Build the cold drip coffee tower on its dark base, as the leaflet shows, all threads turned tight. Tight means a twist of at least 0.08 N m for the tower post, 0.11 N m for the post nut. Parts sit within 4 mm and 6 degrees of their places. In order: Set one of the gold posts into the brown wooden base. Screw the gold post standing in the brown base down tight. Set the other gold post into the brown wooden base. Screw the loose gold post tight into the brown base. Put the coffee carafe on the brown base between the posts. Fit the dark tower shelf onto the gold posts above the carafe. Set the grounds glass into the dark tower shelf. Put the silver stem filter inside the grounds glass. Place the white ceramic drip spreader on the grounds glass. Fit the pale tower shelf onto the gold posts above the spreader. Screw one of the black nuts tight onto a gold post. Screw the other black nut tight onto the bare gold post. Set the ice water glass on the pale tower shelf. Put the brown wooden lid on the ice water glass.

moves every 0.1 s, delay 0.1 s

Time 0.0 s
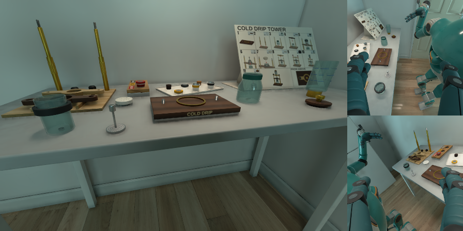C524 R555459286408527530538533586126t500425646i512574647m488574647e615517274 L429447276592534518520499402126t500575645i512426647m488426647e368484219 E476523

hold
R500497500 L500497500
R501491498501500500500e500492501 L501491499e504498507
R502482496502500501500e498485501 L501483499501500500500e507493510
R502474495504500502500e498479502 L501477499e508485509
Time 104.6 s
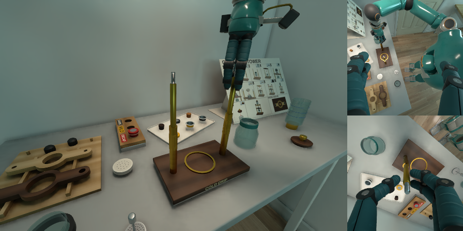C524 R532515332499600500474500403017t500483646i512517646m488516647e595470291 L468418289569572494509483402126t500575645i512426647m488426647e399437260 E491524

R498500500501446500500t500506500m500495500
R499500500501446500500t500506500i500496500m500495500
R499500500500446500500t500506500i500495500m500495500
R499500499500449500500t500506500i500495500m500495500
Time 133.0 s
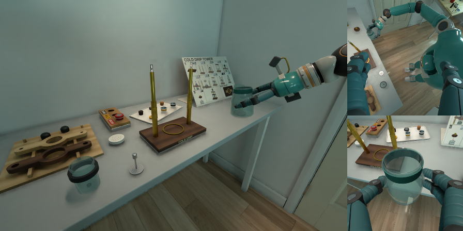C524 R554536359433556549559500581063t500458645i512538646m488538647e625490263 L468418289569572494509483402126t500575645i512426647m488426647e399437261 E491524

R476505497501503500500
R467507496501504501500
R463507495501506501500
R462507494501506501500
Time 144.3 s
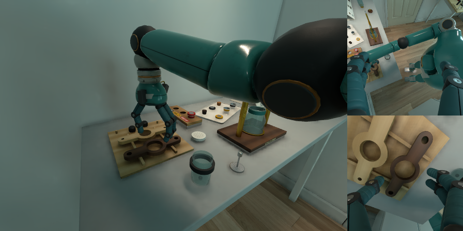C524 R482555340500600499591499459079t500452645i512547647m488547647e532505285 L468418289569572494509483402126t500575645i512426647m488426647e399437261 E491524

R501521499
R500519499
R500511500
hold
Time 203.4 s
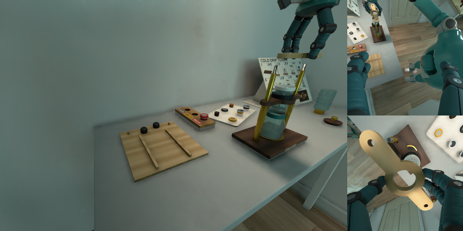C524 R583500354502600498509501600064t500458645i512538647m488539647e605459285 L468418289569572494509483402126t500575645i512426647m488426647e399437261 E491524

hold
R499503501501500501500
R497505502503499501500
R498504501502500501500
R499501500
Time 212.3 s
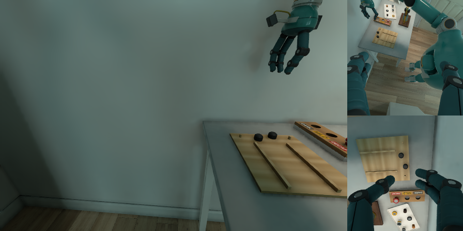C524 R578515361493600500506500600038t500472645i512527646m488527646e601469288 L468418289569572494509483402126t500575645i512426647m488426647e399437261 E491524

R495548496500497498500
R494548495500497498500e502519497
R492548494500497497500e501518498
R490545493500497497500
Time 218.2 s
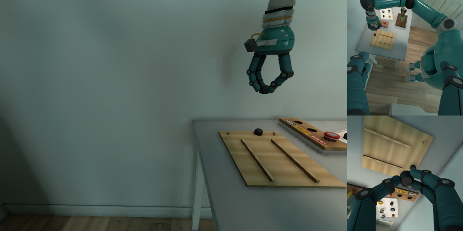C524 R563522350513599506459500591016t500484644i512517646m488517646e604471285 L468418289569572494509483402126t500575645i512426647m488426647e400437263 E491524

B490502431
B490502428
Rt500522489i500481492m500480491 B491502429
B491503433
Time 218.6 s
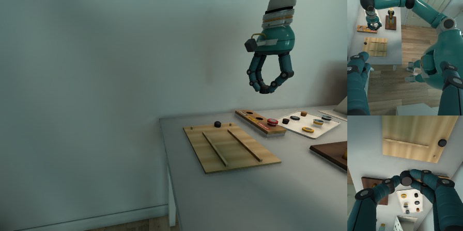C524 R563522350513599506459500591016t500484644i512516646m488517646e605471285 L468418289569572494509483402126t500575645i512426647m488426647e401437263 E491524

B492503440
R499500500500500499500 B494502450
B495501462
B497500476
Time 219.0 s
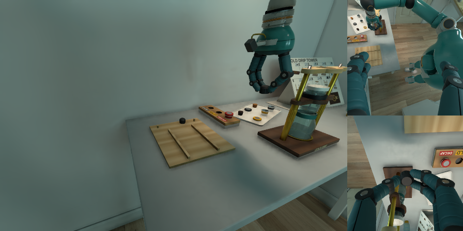C524 R563522350513599506459500591016t500484644i512516646m488517646e603471287 L468418289569572494509483402126t500575645i512426647m488426647e400437262 E491524

hold
hold
hold
hold
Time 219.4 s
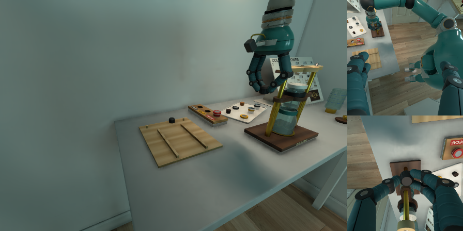C524 R563522350513599506459500591016t500484644i512516646m488517646e602471288 L468418289569572494509483402126t500575645i512426647m488426647e399437260 E491524

hold
hold
hold
hold
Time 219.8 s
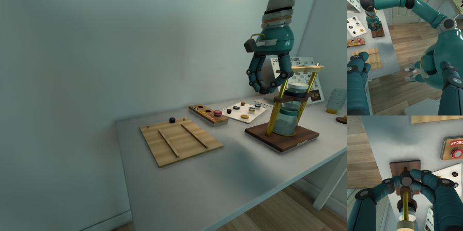C524 R563522350514599506459500591016t500484644i512516646m488517646e602471288 L468418289569572494509483402126t500575645i512426647m488426647e399437261 E491524

R502489501499498501500
R505477503499496503500
R510466505498494505500
R515460506497493505500
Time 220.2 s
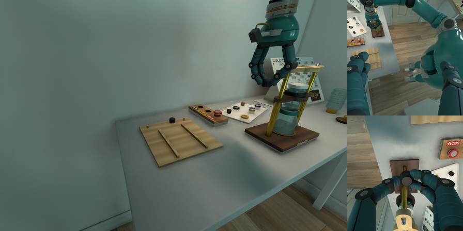C524 R565513351509599505454500589016t500484644i512516646m488517646e603467288 L468418289569572494509483402126t500575645i512426647m488426647e399437261 E491524

R522458508497493505500
R528460508497493505500
R530464507498493504500
R529469507498494503500
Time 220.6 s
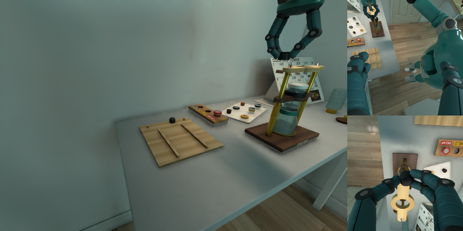C524 R576495354502600501445500584016t500484644i512516646m488517646e602459287 L468418289569572494509483402126t500575645i512426647m488426647e399437261 E491524

R520484505499497502500
R510500502500498501500
R504504501500499500500
hold
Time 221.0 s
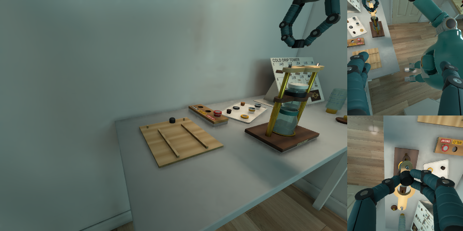C524 R582492356500600500442500581016t500484644i512516646m488517646e602457287 L468418289569572494509483402126t500575645i512426647m488426647e399437261 E491524

R500500500
hold
R500501500500497500500
R500500501500480500500
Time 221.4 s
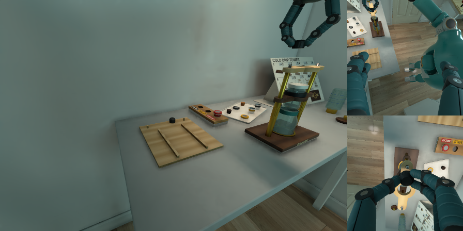C524 R582492356500600500442500581016t500484644i512516646m488517646e602457287 L468418289569572494509483402126t500575645i512426647m488426647e399437261 E491524

R500500501500462500500
R500500501500454500500
R500500501500453500500e499496500
R500500501500453501500
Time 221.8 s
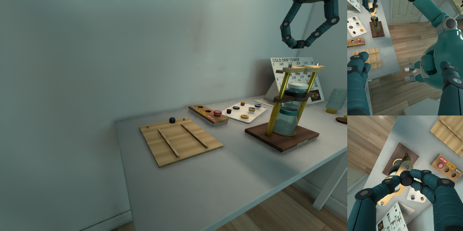C524 R582492356500600500405500530016t500484644i512516646m488517646e601457287 L468418289569572494509483402126t500575645i512426647m488426647e399437260 E491524

R500499501500452501500
R499501501500452500500
R499500502500456500500
R499500501500472500500
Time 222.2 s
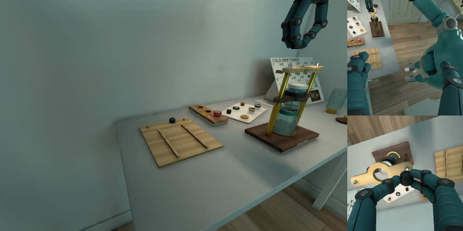C524 R582492357500600500408500462016t500484644i512516646m488517646e601457288 L468418289569572494509483402126t500575645i512426647m488426647e399437260 E491524

hold
hold
hold
R500507500
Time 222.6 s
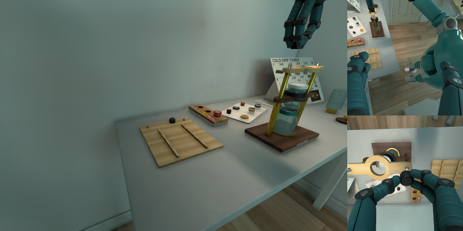C524 R582492357500600500411500454016t500484644i512516646m488517646e601457288 L468418289569572494509483402126t500575645i512426647m488426647e399437260 E491524

R499515500
R499519500
R499518500501500501500
R500514500
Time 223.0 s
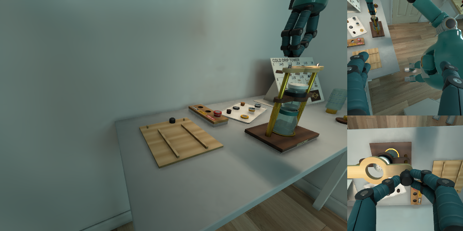C524 R581499357500600500411500454016t500484644i512516646m488517646e602460287 L468418289569572494509483402126t500575645i512426647m488426647e399437260 E491524

R500511500
R500509500
R500507500e502500499
R500503500
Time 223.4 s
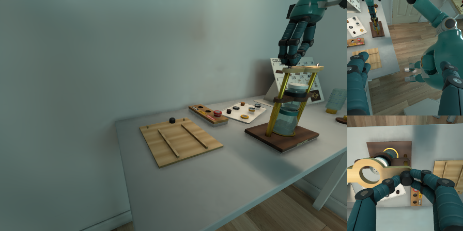C524 R581504357499600501411500454016t500484644i512516645m488517646e604462286 L468418289569572494509483402126t500575645i512426647m488426647e399437260 E491524

R500501500
hold
hold
R501501500500522500500
R501500499500545500500
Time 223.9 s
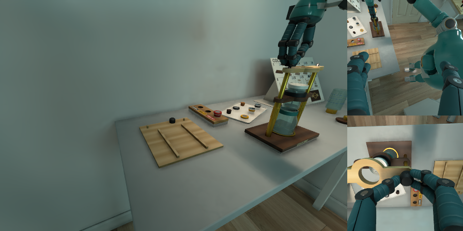C524 R581504357499600501406500465016t500484644i512516645m488517646e604462286 L468418289569572494509483402126t500575645i512426647m488426647e399437261 E491524

R501500499500554499500t500522490i500480491
R501500499499555500500
R501500499500555500500e502498499
R501500499500555500500
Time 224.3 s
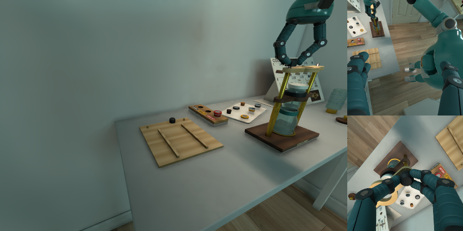C524 R581504357499600501411499545016t500484644i512516645m488516646e605462286 L468418289569572494509483402126t500575645i512426647m488426647e399437261 E491524

R500500499500555500500
R500500499499555500500
R500500499499555500500t500521490i500481492m500481492
R500500499500555500500i500482492
